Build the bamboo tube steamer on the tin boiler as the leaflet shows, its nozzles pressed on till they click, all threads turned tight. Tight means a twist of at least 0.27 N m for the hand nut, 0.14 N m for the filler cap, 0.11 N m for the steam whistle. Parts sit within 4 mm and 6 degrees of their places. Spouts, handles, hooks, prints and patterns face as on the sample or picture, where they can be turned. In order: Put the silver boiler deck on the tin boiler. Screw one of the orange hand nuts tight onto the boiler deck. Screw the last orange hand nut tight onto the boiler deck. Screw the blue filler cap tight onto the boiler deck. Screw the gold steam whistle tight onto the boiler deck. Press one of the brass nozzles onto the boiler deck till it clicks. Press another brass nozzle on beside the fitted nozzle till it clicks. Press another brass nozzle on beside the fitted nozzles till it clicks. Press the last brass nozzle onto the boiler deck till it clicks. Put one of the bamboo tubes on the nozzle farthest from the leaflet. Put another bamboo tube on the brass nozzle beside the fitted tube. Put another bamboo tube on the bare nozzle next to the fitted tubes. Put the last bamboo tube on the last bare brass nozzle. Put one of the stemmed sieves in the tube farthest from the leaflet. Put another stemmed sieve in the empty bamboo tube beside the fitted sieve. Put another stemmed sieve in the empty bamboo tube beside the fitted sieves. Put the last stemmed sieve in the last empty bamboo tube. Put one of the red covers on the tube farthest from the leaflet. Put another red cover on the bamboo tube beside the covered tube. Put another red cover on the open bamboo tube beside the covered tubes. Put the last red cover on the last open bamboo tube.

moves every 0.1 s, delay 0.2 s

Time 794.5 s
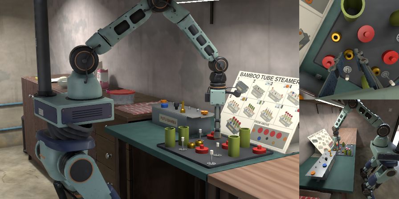C510 R568612694500600500485500401031e508481681

R488458529
R487465535
R485472540
R483478545500499500500
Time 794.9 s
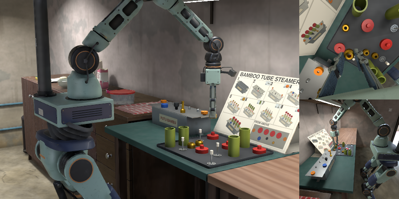C510 R564593704501600500485500401031e498470682

R482483547
R481488548
R481492548501499500500
R481495549
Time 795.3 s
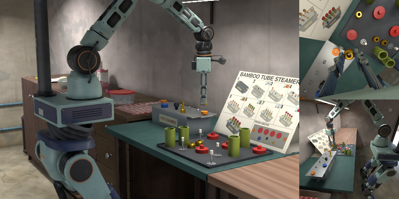C510 R556584724501600500486500401031e490466690

R482497549
R481500549
R480501549500499500500
R481501549
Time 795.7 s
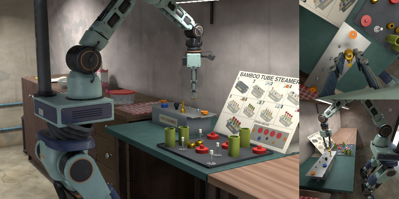C510 R547582746500600500487500401031e486467699

R481501550
R482501549501499500500
R481501550
R480503549
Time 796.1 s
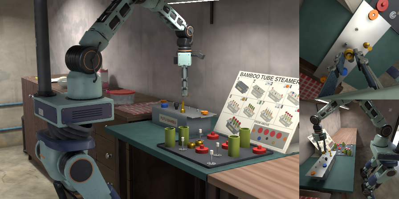C510 R538582768500600500488500401031e484471709

R481506547
R485514540
R489520531
R493521518
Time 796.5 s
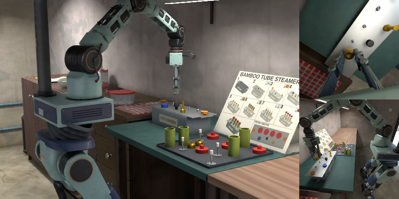C510 R530584789500600500489500401031e482480721

R497517507
R500509501
hold
hold
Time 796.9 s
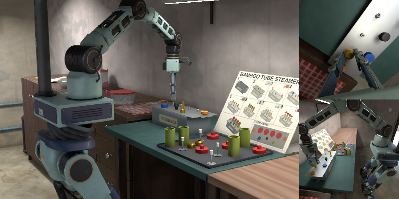C510 R527593796500600500489500401031e482487728

hold
R500501500
R500502500
R500503499
R500504499
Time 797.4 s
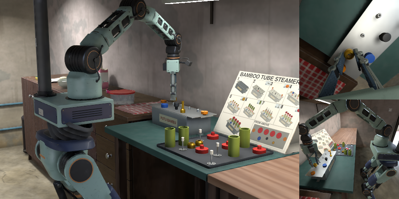C510 R527593796500600500489500401031e482487728

R500505500
R500505500
R500504500
R500504500
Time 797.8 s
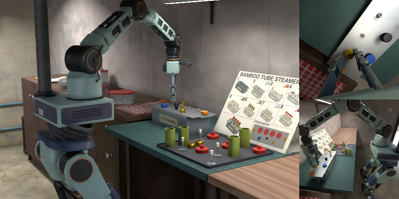C510 R527595795500600500489500401031e482488728

R500504500
R500505500
R500506500
R500506500
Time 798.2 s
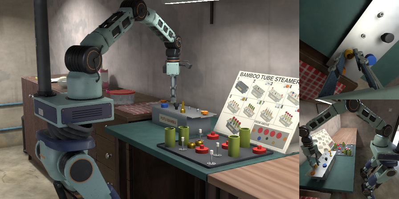C510 R527596795501600501489501401031e482489728

hold
hold
R500500500
hold
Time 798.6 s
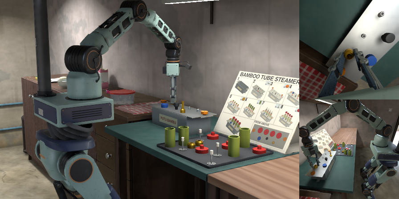C510 R527597795500600500489500401031e482489729

hold
hold
R500501500500500500510
R500501500500500500508
hold
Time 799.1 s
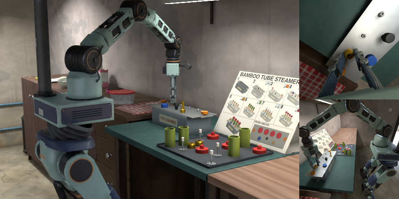C510 R527597795500600500489500401031e482489729

hold
R500497500
R500490500
R501486500
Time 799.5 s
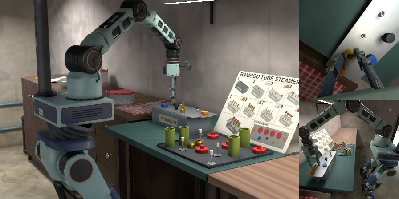C510 R527597795500600500489500401039e482489729

R501489500
R501495500500500500470
hold
hold
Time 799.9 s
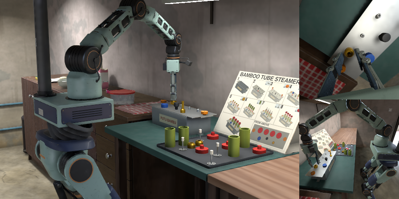C510 R527592795501600501489501401039e482487728

hold
hold
hold
hold
